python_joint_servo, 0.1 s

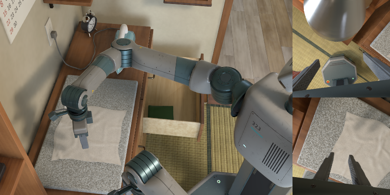R joints 72 71 -61 104 -93 103 -122, 534 -500 933, 0 0 -100, -46 -89 0, 43. L joints 99 1 -79 84 -82 102 -95, 559 -109 1048, 0 0 -100, 0 -100 0, 128. Torso joints 644. Camera 803 185 2029, -41 -49 -77, -78 63 2
right.servo_j([1.255, 1.246, -1.067, 1.810, -1.623, 1.794, -2.126])
right.gripper.move(0.043)
left.servo_j([1.728, 0.022, -1.371, 1.473, -1.433, 1.785, -1.659])
left.gripper.move(0.128)
torso.move(0.644)

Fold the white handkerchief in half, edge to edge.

right.servo_j([1.211, 1.218, -1.083, 1.787, -1.660, 1.744, -1.935])
right.gripper.move(0.040)
left.servo_j([1.728, 0.020, -1.372, 1.472, -1.433, 1.785, -1.659])
